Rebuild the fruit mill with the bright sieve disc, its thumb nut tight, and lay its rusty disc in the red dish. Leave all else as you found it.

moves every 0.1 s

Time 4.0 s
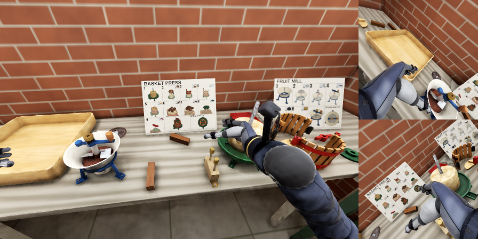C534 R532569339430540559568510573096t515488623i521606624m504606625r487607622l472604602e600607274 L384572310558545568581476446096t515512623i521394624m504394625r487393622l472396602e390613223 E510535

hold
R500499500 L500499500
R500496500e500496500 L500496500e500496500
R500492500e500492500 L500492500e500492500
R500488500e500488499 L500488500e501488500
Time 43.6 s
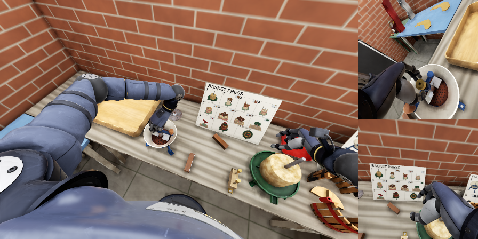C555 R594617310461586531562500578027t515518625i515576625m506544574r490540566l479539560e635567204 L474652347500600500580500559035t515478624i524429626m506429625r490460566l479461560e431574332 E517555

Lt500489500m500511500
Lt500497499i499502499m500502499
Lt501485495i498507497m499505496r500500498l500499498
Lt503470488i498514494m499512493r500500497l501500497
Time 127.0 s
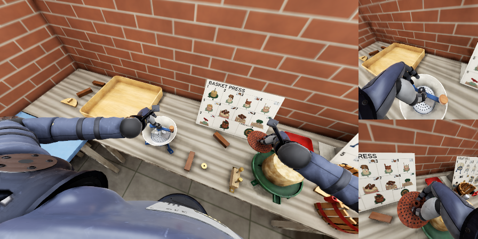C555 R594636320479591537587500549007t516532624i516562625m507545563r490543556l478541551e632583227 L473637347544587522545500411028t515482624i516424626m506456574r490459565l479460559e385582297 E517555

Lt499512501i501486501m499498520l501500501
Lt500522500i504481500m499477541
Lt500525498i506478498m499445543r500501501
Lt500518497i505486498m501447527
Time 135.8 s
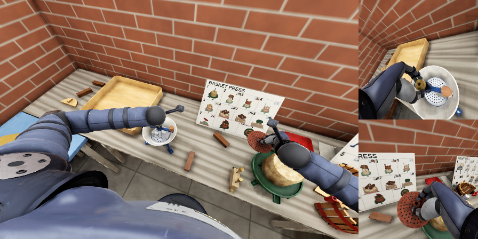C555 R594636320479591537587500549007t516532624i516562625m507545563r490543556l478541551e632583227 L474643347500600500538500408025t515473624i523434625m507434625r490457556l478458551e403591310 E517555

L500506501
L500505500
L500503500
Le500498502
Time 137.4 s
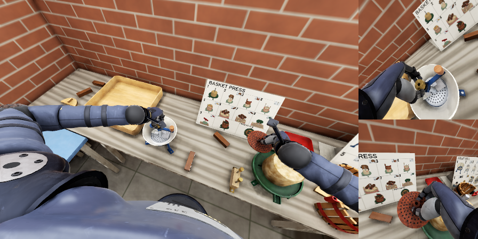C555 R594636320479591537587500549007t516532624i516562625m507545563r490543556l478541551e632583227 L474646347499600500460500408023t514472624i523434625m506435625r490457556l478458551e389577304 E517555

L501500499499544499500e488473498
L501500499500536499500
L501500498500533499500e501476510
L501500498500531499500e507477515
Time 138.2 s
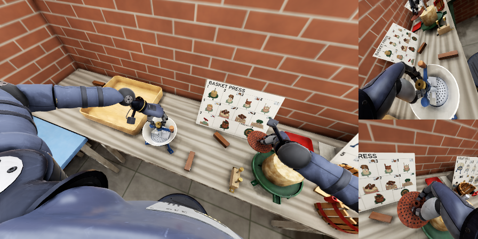C555 R594636320479591537587500549007t516532624i516562625m507545563r490543556l478541551e632583227 L474646347500600500400500491023t516473624i524434625m506435625r490457556l478458551e389563310 E517555

L501500498500536500500
L501500498500540500500
L501500498500546500500
L500500498499551500500e534508525
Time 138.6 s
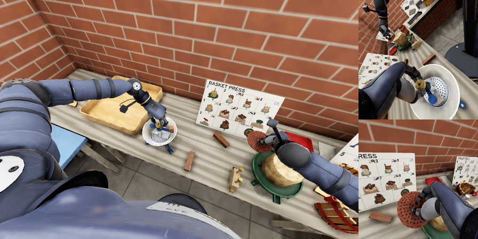C555 R594636320479591537587500549007t516532624i516562625m507545563r490543556l478541551e632583227 L474646347500600501415500552023t517473624i524434625m506436625r490457556l478458551e397566316 E517555

L500500498499553500500
L500500498500554501500t503460481m499517492
L500500498500554501500e541501522
L499500498500553501500
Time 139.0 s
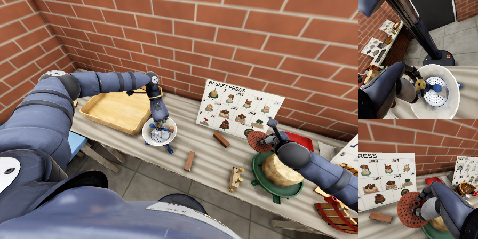C555 R594636320479591536587500549007t516532624i516562625m507545563r490543556l478541551e632583227 L474646347501600500479500598023t517473624i524434625m505436624r490457556l478458551e413568327 E517555

L500500499500553501500
L500500499500554501500e533496512
L500500499500554501500
L500500499500552501500t501460482e524492508
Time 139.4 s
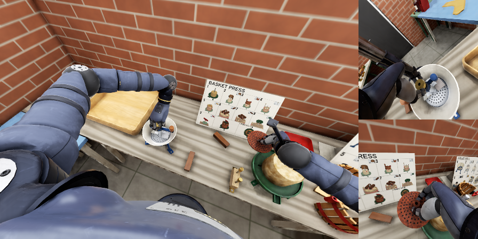C555 R594636320479591537587500549007t516532624i516562625m507545563r490543556l478541551e632583227 L474646347501600500555500583022t518472624i524434625m504436624r490457556l478458551e427567332 E517555

L499499499501542501500
L499500500501530501500
L500500500500517500500t500461482
L500499500500506500500
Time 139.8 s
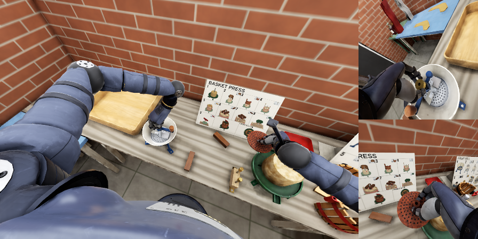C555 R594636320479591537587500549007t516532624i516562625m507545563r490543556l478541551e632583228 L474646347500600500582500557022t518472624i524434625m504436625r490457556l478458551e431564334 E517555

hold
Lt499462482m501516493
Lt499470489i498517495m501513495
L501499500t500489497i499506498m500505498
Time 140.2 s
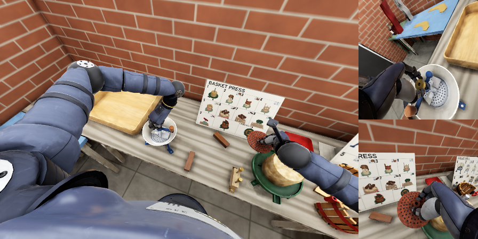C555 R594636320479591537587500549007t516532624i516562625m507545563r490543556l478541551e632583227 L474646347500600500582500557023t516472624i524434625m505435625r490457556l478458551e432564334 E517555

L501498500t501501500i499499500m499500499
Lt501502500i499498500m499499499
L501498500500497500500t501503500i500498500m500498500
L501499500500484500500t500504500i500497500m500497500
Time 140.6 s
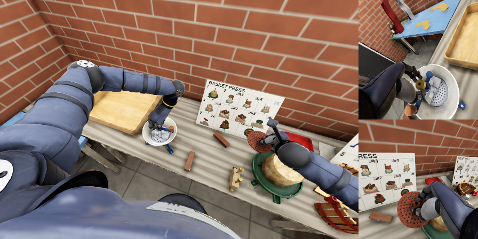C555 R594636320479591537587500549007t516532624i516562625m507545563r490543556l478541551e632583227 L474646347500600500579500561030t517475624i524430626m504432625r490457556l478458551e432564334 E517555

L500500500500470500500t499506500i500494499m501493500r500502504l500501504
L498501501500458500500i499494499r500501504l500501503e487505496
L498500501500450500500t499502500i500498500m502497500r500502507l501502506
L498500500500447500500t499500500i500501500l500501503
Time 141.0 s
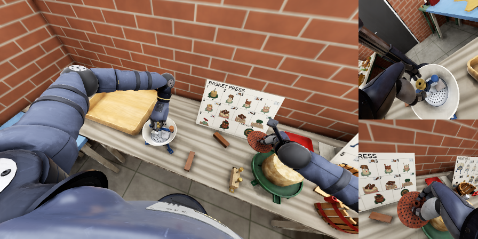C555 R594636320479591537587500549007t516532624i516562625m507545563r490543556l478541551e632583227 L474646347500600500525500597040t516480624i524425625m506426625r490460562l478460556e426567332 E517555

L498500500500447500500r500500503l500500503e469503489
L498500500501447500500r500500502l500500502
L499500499501447500500r500500502
L499500498500447499500r500500502e458499478
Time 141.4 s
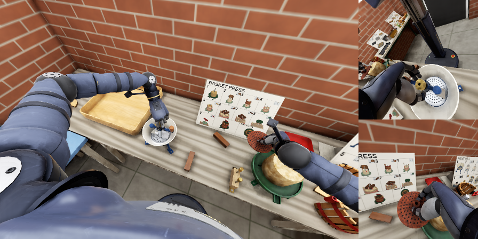C555 R594636320479591537587500549007t516532624i516562625m507545563r490543556l478541551e632583227 L474646347499600500448499585039t516480624i524426625m506426625r490460565l478461558e411568326 E517555

L499499499500447499500l501500501
L498500499501448499500r500500501e460492474
L499500498501449499500
L500499498500455499500
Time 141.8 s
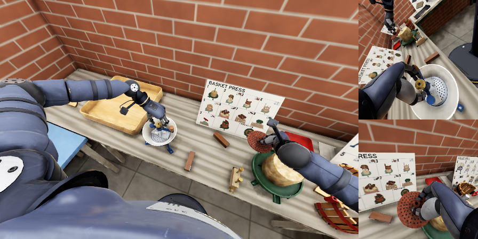C555 R594636320479591537587500549007t516532624i516562625m507545563r490543556l478541551e632583227 L473646347499600499403499524039t516480624i524426625m506426625r490460566l479461559e395565315 E517555

L500500498500462500500e482487486
L500500499501466500500
L500499499501469500500
L501500498500472499500
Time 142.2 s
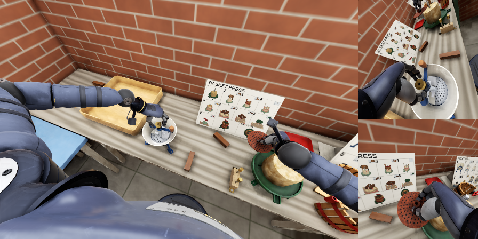C555 R594636320479591537587500549007t516532624i516562625m507545563r490543556l478541551e632583227 L473646347499600500403499474039t516480624i524426625m506426625r490460566l479461559e388560310 E517555

L501500498500474499500e494505492
L501500498500474500500e493514489
L500500499500471500500e493522486
L500500500501467500500e496527486
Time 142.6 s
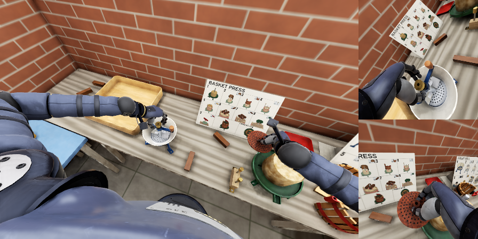C555 R594636320479591537587500549007t516532624i516562625m507545563r490543556l478541551e632583227 L473646346500600499422499437039t516480624i524426625m506426625r490460566l479461559e385565305 E517555

L500500501501464501500e499529489
L500499501501458500500
L501500500500451500500
L502500501500448500500
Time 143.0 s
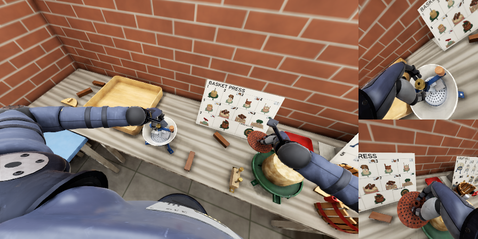C555 R594636320479591537587500549007t516532624i516562625m507545563r490543556l478541551e632583228 L474646346501600499478499402039t516480624i524426625m506426625r490460566l479461559e389578304 E517555

L502500501501448501500
L501500500500456501500
L501500499500467501500
L500500499500481502500
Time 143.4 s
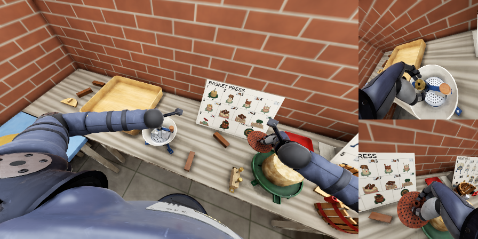C555 R594636320479591537587500549007t516532624i516562625m507545563r490543556l478541551e632583227 L474646346501600500536500407039t516480624i524426625m506426625r490460566l479461559e401591308 E517555

hold
L500500500499499501500
hold
L500500500500500500500
hold
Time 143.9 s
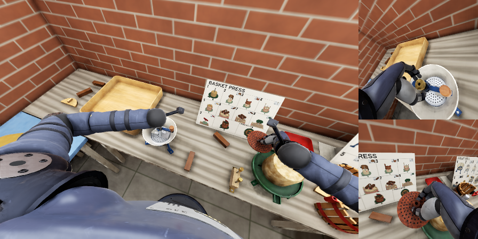C555 R594636320479591537587500549007t516532624i516562625m507545563r490543556l478541551e632583227 L474646347500600500539500408039t516480624i524426625m506426625r490460566l479461559e404593309 E517555

L500500499t499498500i500502500m500502500
L500501499t499490500i500510500m500510500
Lt500489500i500511500m500512500
L500501500t500499500i499500500m500500499
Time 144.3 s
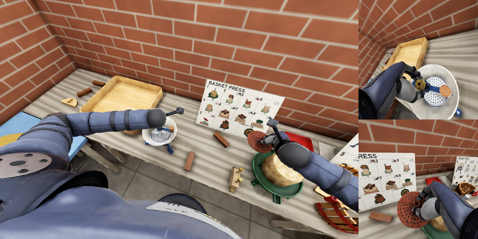C555 R594636320479591537587500549007t516532624i516562625m507545563r490543556l478541551e632583227 L474646347500600500539500408026t515473625i524432626m506432626r490460566l479461559e404593309 E517555

Rt500511497i501488496 Lt501490496i499502498m500503497r500500498l500500499
Lt503474490i498510496m499510494r500500497l500500497
Lt504464484i498518494m499518493r500500497
Lt504467485r500500497l501499498
L500500500500501500500i498520494m500519493r500500497l501499498
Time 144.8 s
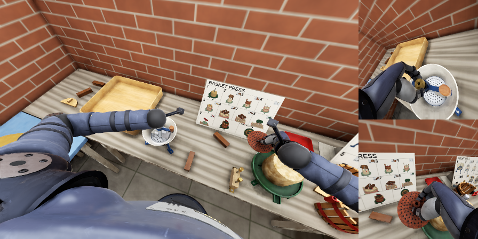C555 R594636320479591537587500549007t515532624i515562625m507545563r490543556l478541551e632583227 L474646346500600500539500408023t515470623i524432624m506432624r490460563l479460556e404593309 E517555

L500500500500513500500t502474490i498515496m500515495r500500497l501499498
L500500500500528500500t502477492i498514497m500513496r500500497l500500498e476479495
L500500500500540500500t503474490i498514496m499515495r500499497l500500498
L499500500499548499500i498514496l500500498
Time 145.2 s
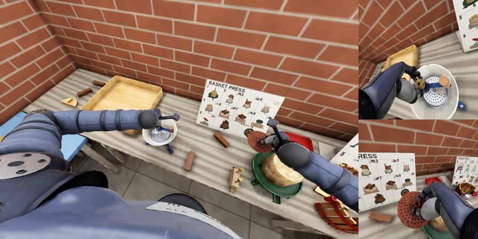C555 R594636320479591537587500549007t515532624i515562625m507545563r490543556l478541551e632583228 L474646347499600500502500400023t514471623i524433625m506432625r490460559l479459553e395585307 E517555

L499501500499552499500t504471488i498515495m500515494r500499498l500499498
L500501499499551499500t504467486i497517494m500517493r500499498e478466492
L500501499500545499500t504464483i497518493m500518492l500499499e488467501
Rt503511497 L500501499500537499500r500499499e496471507
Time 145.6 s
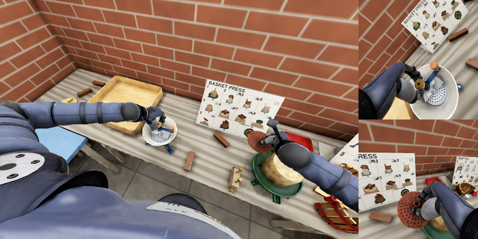C555 R594636320479591537587500549007t515532624i515562625m507545563r490543556l478541551e632583227 L474646347499600500434500425023t514471623i524434625m505433625r490458557l478458551e386571303 E517555

L500500499499532499500r499499499e502474511
L500501500499530500500t505466485i497517495m500518493e506476514
L500501500500528500500t505468486i498516495m500517493r500499499
L500500500500526500500t506466485i498517495e508487512
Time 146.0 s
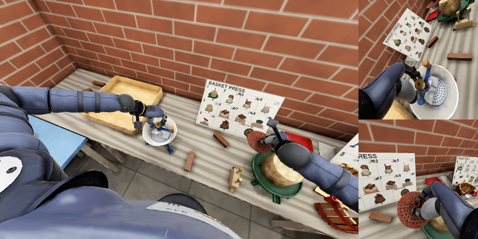C555 R594636320479591537587500549007t516532625i515562625m507545563r490543556l478541551e632583227 L473646347500600500407500462023t514471623i524433625m505433625r490457556l478458551e387561308 E517555

L500501500500525500500t505464483i498518493m500518492
L500501500500527500500
L500501500499532500500i497518494
Rt500511497 L501500500499537500500
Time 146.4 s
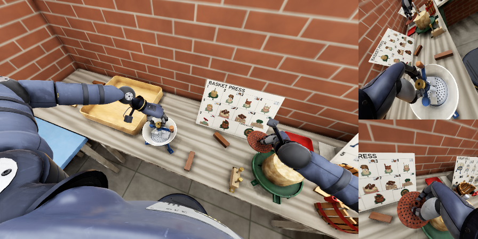C555 R594636320479591537587500549007t516532625i515562625m507545563r490543556l478541551e632583228 L473646347499600500400499503023t514471623i525434624m506433624r490457556l478458551e391561312 E517555

L501500500499542500500
L501501500500548500500e530509523
L501500500500552500500
L502500500500554500500
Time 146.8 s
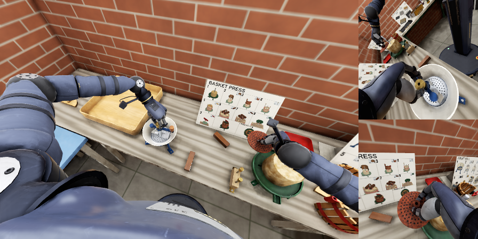C555 R594636320479591537587500549007t515532624i515562625m507545563r490543556l478541551e632583227 L473646347500600500425500566023t515471623i525434625m506433624r490457556l478458551e403565321 E517555

L502501500500554501500e543504524
L502500500500554501500
L502500499500554501500e541499518
L502500499500553501500
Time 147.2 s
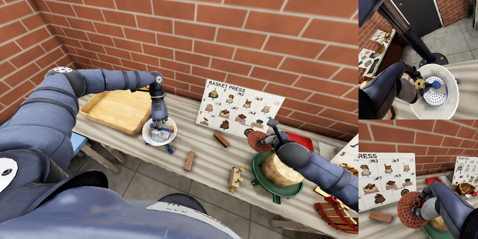C555 R594636320479591537587500549007t515532624i515562625m507545563r490543556l478541551e632583227 L474646348501600500497500600023t515471623i525433625m506433624r490457556l478458551e420566330 E517555

L502500499500553501500e532494511
L501500499500554501500
L501500499500549501500
L501500499501538501500
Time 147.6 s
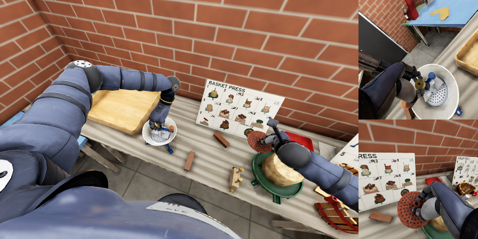C555 R594636320479591537587500549007t515532624i515562625m507545563r490543556l478541551e632583227 L474646347501600500561500579023t515471623i525433625m506433624r490457556l478458551e431564334 E517555

L501500499501525501500e507494502
L501500499500512500500
hold
Lt503468486i497517494m500516494
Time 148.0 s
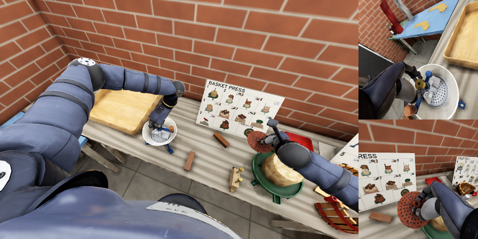C555 R594636320479591537587500549007t515532624i515562625m507545563r490543556l478541551e632583227 L474646347500600500582500557023t515470623i525433625m506433624r490457556l478458551e433563334 E517555

Lt503465483i496519493m500517493
Lt501479493i498511497m500510497
L500499499t500498500i500501500m499501500
Lt500501500i501499500m499499500
Lt500502500i500498500m500498500
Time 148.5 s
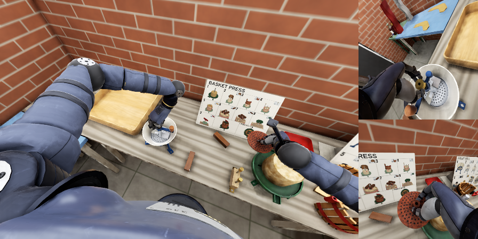C555 R594636320479591537587500549007t515532624i515562625m507545563r490543556l478541551e632583227 L474646347500600500582500557026t515473624i525432625m506431625r490457556l478458551e433563334 E517555

L500499500501493500500t500503499i500497499m500497499
L500499500501478500500t500507500i500495500m500495500r500501502l500501501
L499500500500464500500i499494500r500502504l501502503
L498501501500454500500i499497501m500499501r500501503l501503504e484507495
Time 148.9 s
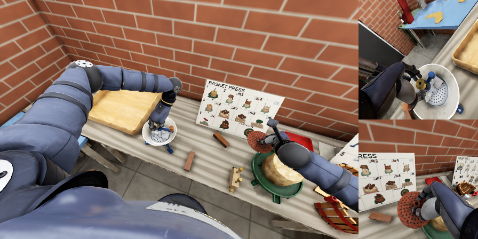C555 R594636320479591537587500549007t515532624i515562625m507545563r490543556l478541551e632583228 L474646347500600501561500579037t515479624i525426625m506427625r490458558l478459552e430565334 E517555

L498500501500449500500i499501500r500501506l500501505
L499499501500447500500e472503491
L498500500500447500500i500501500l500500503
L498500500500447499500r500500502e461500484
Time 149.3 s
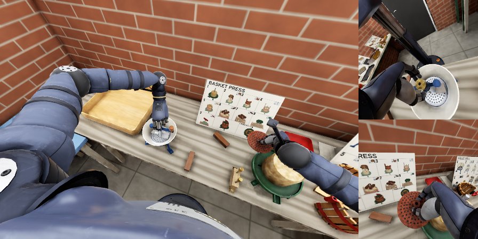C555 R594636320479591537587500549007t515532624i515562625m507545563r490543556l478541551e632583227 L474646348499600500487500599038t515480624i524427625m506427626r490459563l478461558e419566329 E517555

L499500499500447499500r500500502l501500502
L499499499501447500500m500499500
L499499499501448500500r500500501e459494475
L499500498501448499500
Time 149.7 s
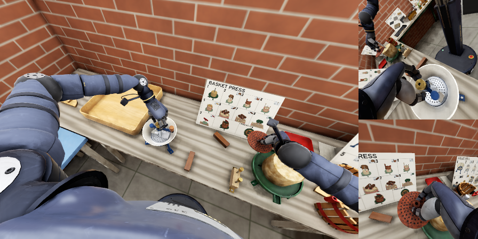C555 R594636320479591537587500549007t515532624i515562625m507545563r490543556l478541551e632583227 L473646347498600500420499560039t515480624i524426625m506427626r490459565l479461559e401565320 E517555

L499500498501451499500
L499500498501458499500e476486482
L500499499501464499500
L500499500500468500500
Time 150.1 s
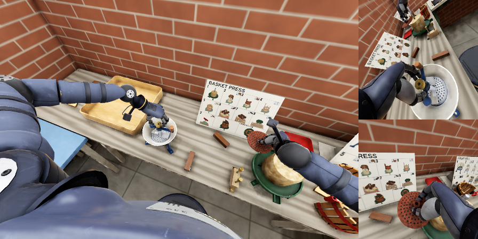C555 R594636320479591537587500549007t515532624i515562625m507545563r490543556l478541551e632583228 L473646347499600500400499498039t515480624i524426625m506426626r490459566l479461559e391560312 E517555

L500500499500472500500
L501500498500475499500
L501500498500476499500e492505491
L501500498500476500500e492516488
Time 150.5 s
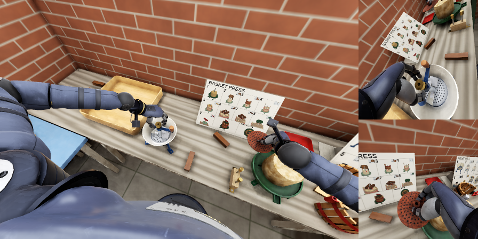C555 R594636320479591537587500549007t515532624i515562625m507545563r490543556l478541551e632583227 L473646347500600499408500460039t515480624i524426625m506426626r490459566l479461559e387559309 E517555

L500500499500472501500e493522487
L500500500500467500500e495526487
L500499501501465500500e500530489
L500499501501459500500
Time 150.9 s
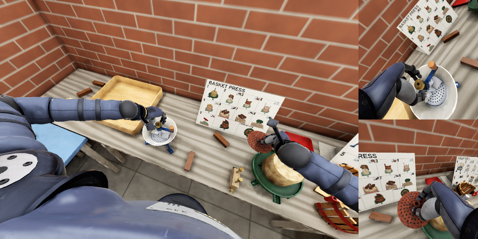C555 R594636320479591537587500549007t515532624i515562625m507545563r490543556l478541551e632583228 L473646346500600499431499427039t515480624i524426625m506426626r490459566l479461559e386570304 E517555

L501500500501451500500
L502500501501447501500
L502500501500447501500
L502500500500456501500
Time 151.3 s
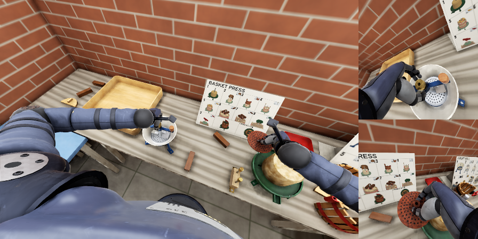C555 R594636320479591537587500549007t515532624i515562625m507545563r490543556l478541551e632583228 L474646347501600500498500400039t515480624i524426625m506426626r490459566l479461559e396584308 E517555

L501500499500467501500
L500500498500481501500e518510508
hold
hold
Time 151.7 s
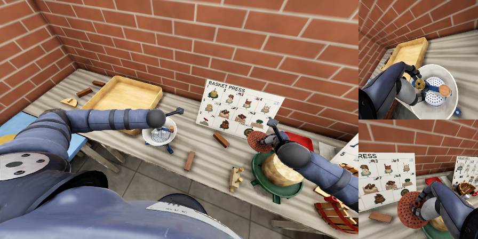C555 R594636320479591537587500549007t515532624i515562625m507545563r490543556l478541551e632583228 L474646346501600500539500408039t515480624i524426625m506426626r490459566l479461559e403590311 E517555

L500501500t500498501i500503500m500503500
Rt502511497 L500502501t500490501i500511500m500512500
Lt500489500i500512500
Lt500496499i499501500m500502499
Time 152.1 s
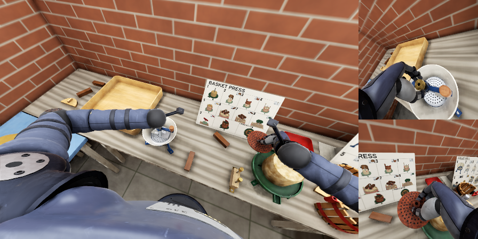C555 R594636320479591537587500549007t516532624i515562625m507545563r490543556l478541551e632583227 L474646347500600500538500408026t515474625i524433626m506433627r490459566l479461559e403590311 E517555

Lt501485495i498505497m500506496r500500498l500500498
Lt503470488i498513495m500513493r500500497
Lt504464483i498519493m499519491l500500497
L500499499500502500500t503466484r500500497
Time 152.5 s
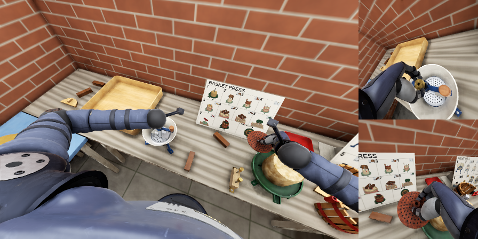C555 R594636320479591537587500549007t516532624i515562625m507545563r490543556l478541551e632583227 L474646347500600500538500408023t516471623i524433625m506432625r490459563l479461557e403590311 E517555

L500499499500515500500t502471489i497518495m500518493r500500497l501499498
L499499499500530500500t501476491i497515496m501516494l501499498
L498500499499543500500t501474490m500517494r500500497l501499498
L498500499499550500500t502469487i497517494m499519492l500500498
